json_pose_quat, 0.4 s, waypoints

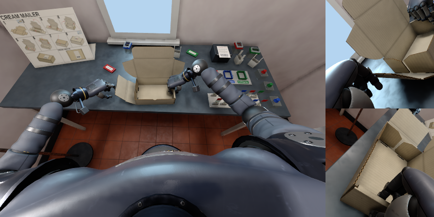R 482 -112 801, 1 2 -100, 13 99 2, 1, tips 15 32 124, 18 52 125, 6 46 62, -10 43 56, -22 41 51. L 493 232 847, 27 -31 -91, -59 70 -41, 21, tips 15 -22 124, 15 -72 125, 6 -44 74, -10 -40 66, -22 -39 60. Base. Camera 109 -6 1385, 42 -5 -90, -12 -99 0
{"right": {"position": [0.482, -0.112, 0.801], "rotation": [0.005, 0.067, 0.998, 0.010], "gripper": 0.001, "thumb": [0.015, 0.032, 0.124], "index": [0.018, 0.052, 0.125], "middle": [0.006, 0.046, 0.062], "ring": [-0.010, 0.043, 0.056], "little": [-0.022, 0.041, 0.051]}, "left": {"position": [0.493, 0.232, 0.847], "rotation": [0.074, -0.337, 0.918, -0.196], "gripper": 0.021, "thumb": [0.015, -0.022, 0.124], "index": [0.015, -0.072, 0.125], "middle": [0.006, -0.044, 0.074], "ring": [-0.010, -0.040, 0.066], "little": [-0.022, -0.039, 0.060]}, "base": [0.000, 0.000, 0.000]}

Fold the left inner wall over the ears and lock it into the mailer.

{"right": {"position": [0.481, -0.113, 0.793], "rotation": [-0.001, 0.068, 0.998, 0.010], "gripper": 0.000, "thumb": [0.018, 0.044, 0.121], "index": [0.018, 0.044, 0.121], "middle": [0.006, 0.045, 0.063], "little": [-0.021, 0.041, 0.052]}, "left": {"position": [0.492, 0.156, 0.877], "rotation": [0.071, -0.276, 0.929, -0.235], "ring": [-0.010, -0.040, 0.067], "little": [-0.021, -0.039, 0.060]}, "base": [0.001, 0.000, 0.000]}
